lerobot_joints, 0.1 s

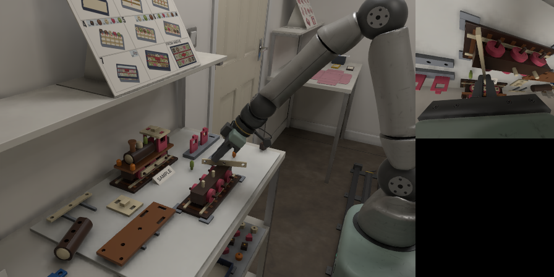R joints 10 16 3 127 69 17 87, 544 2 95, 53 22 -82, -38 93 0, 5. Torso joints 454. Base. Camera 165 837 591, 40 -81 -43, -89 -46 4
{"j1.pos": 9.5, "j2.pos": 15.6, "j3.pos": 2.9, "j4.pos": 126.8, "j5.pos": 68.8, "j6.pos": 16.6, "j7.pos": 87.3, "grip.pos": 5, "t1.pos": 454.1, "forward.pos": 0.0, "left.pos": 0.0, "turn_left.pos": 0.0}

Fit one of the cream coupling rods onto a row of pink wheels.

{"j1.pos": 9.5, "j2.pos": 15.6, "j3.pos": 2.9, "j4.pos": 126.8, "j5.pos": 68.8, "j6.pos": 16.6, "j7.pos": 87.3, "grip.pos": 0, "t1.pos": 454.1, "forward.pos": 0.0, "left.pos": 0.0, "turn_left.pos": 0.0}
